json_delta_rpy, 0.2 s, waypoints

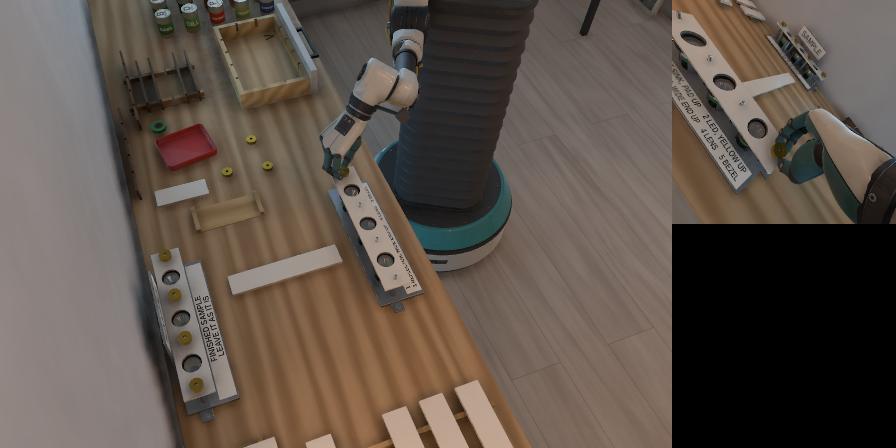R 600 -262 86, 3 -3 -100, 81 -59 4, 14, tips 6 32 123, 24 63 125, 6 59 123, -11 43 56, -22 42 51. Base. Camera 1546 -113 1158, -59 -10 -80, -17 99 0

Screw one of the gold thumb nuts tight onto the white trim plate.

{"arm": {"position": {"x": 2.7, "y": 4.0, "z": 1.4}, "rotation": {"roll": 0.1, "pitch": -0.4, "yaw": -2.5}, "grip": 0.00, "thumb": {"thumb_x": 20.1, "thumb_y": 30.3, "thumb_z": -12.4}, "index": {"index_x": -3.9, "index_y": -17.3, "index_z": -6.0}, "middle": {"middle_x": -0.4, "middle_y": -10.0, "middle_z": -3.8}, "ring": {"ring_x": -0.2, "ring_y": 0.3, "ring_z": -0.4}, "little": {"little_x": 0.5, "little_y": -0.1, "little_z": 0.3}}, "base": {"forward": 0.1, "left": 0.0, "turn_left": 0.0}}
